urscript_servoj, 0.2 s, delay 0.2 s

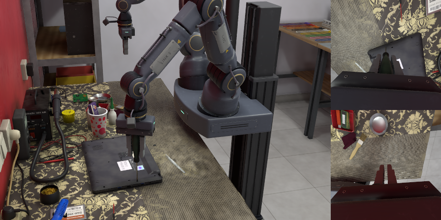R joints 0 3 -23 111 -20 59 -13, 341 -377 233, 0 0 -100, 0 -100 0, 8. L joints 16 26 -12 101 -18 46 53, 423 398 127, 0 0 -100, 92 -38 0, 26. Torso joints 498. Base. Camera 588 1452 747, -22 -89 -41, -97 23 1
servoj([-0.0034, 0.0544, -0.3977, 1.9445, -0.3483, 1.0370, -0.2348]) # right
rq_move(237) # right
servoj([0.2713, 0.4613, -0.2083, 1.7586, -0.3122, 0.7966, 0.9333]) # left
rq_move(194) # left
set_torso([0.498])
set_base([0.000, 0.000, 0.0000])

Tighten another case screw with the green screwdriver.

servoj([-0.0040, 0.0538, -0.3973, 1.9442, -0.3490, 1.0380, -0.2337]) # right
rq_move(235) # right
servoj([0.4143, 0.4577, -0.0208, 1.7640, -0.4333, 0.8163, 0.1220]) # left
rq_move(255) # left
